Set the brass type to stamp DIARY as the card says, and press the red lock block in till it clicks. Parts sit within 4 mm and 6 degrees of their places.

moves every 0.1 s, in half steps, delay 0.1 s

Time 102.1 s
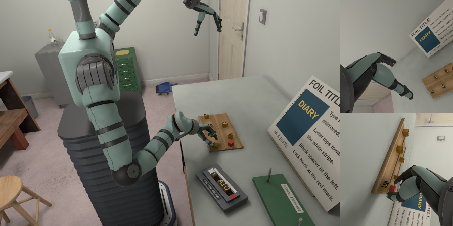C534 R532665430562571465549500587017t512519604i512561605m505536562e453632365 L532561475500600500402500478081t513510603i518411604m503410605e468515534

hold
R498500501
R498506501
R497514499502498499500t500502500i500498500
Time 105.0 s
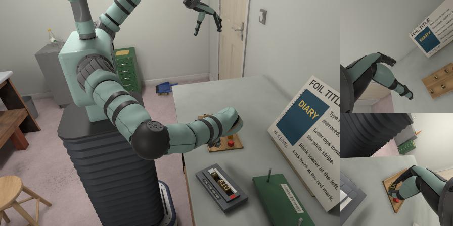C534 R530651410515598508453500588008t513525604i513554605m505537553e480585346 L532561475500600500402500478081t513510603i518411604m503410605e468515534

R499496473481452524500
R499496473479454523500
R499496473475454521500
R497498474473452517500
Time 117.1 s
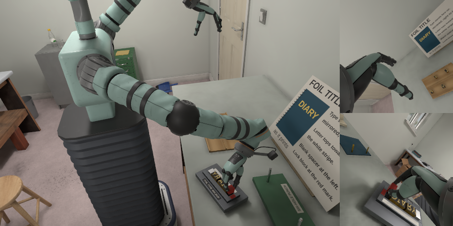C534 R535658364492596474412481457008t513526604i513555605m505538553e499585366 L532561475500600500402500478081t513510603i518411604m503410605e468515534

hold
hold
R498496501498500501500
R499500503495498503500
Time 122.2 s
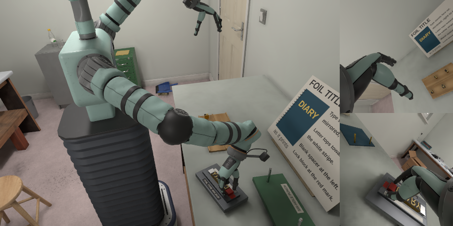C534 R534664366508598480411498454017t513519605i513560606m505537557e494587360 L532561475500600500402500478081t513510603i518411604m503410605e468515534

Rm500500502
Rm500500502
R498494501
R498486501
R498472501t500501500i500498500m500500501
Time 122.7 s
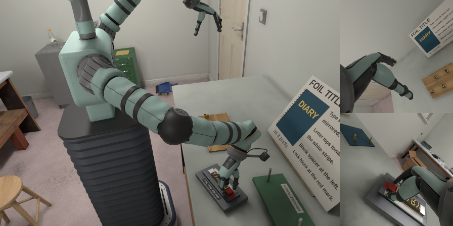C534 R534664366508598480411498454017t513519605i513560606m505537561e494587360 L532561475500600500402500478081t513510603i518411604m503410605e468515534

R496474500503500501500t500505500i500494500
R497486499506500503500i500494500
R497494499508500502500t500505500i500493500
R497498499508500502500t500504500i500493500
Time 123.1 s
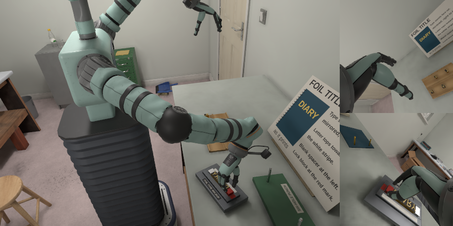C534 R534660366507598483411498454011t513522605i513555606m505537562e494584358 L531561475500600500402500478081t513510603i518411604m503410605e468515534

R499498498509500504500t500504500i501493500
R499496498509500504500t500504500
R497496499508500502500t500505500
R497496499508500502500t500505500
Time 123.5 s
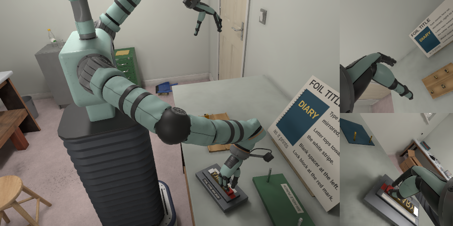C534 R534660365504599490411499454003t513527605i514548606m505537562e493585357 L532561475500600500402500478081t513510603i518411604m503410605e468515534

R497500499505500502500t500502499i500497499
R497504499t500502500i499500500
R497506502
R497508502i500501500
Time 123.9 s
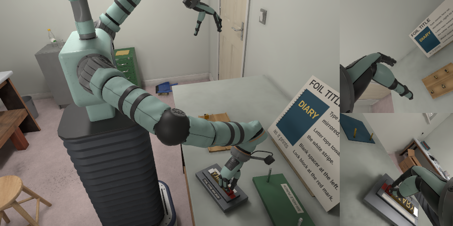C534 R534661365503600494411500454000t513531604i514546606m505537562e493585357 L532561475500600500402500478081t513510603i518411604m503410605e468515534

R497508502
R497510502i500501500
R498512501t499501500
R499514498
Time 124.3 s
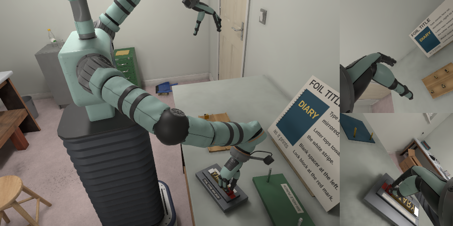C534 R534662365504600493411500454000t514531605i514547605m505537562e493586358 L531560475500600500402500478081t513510603i518411604m503410605e468515534

R499512498
Rt499501500
hold
hold
R498492497t498497500i499504500
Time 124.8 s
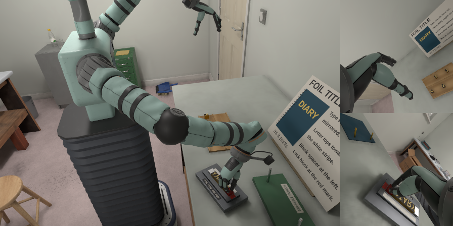C534 R534662365504600493411500454000t513532605i513547605m505537562e493586358 L531560476500600500402500478081t513510603i518411604m503410605e469515534

R498470497t499490499i499511499
R497438499t499485500i499515500
R495416503t501487500
R495412503
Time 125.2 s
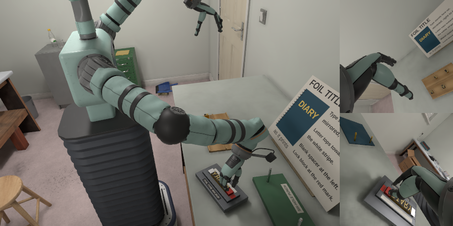C534 R535656364503600493411500454010t512524604i513556605m505537562e492582355 L532561474500600500402500478081t513510603i518411604m503410605e468515534

R495418503
R498436501501500502500
R500456500
R500476500
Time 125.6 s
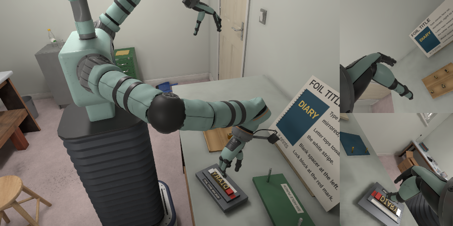C534 R534639365504600494411501454021t513516605i512563605m505537562e491571353 L531560475500600500402500478081t513510603i518411604m503410605e468515534

hold
hold
hold
hold
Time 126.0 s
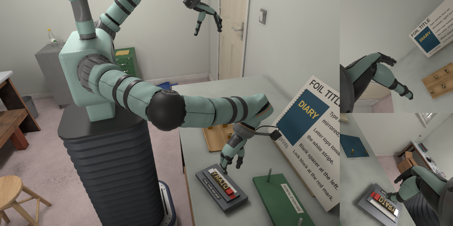C534 R535637364503600494411500454021t513516605i512563605m505537562e491569352 L532561475500600500402500478081t513510603i518411604m503410605e468515534

hold
hold
hold
hold
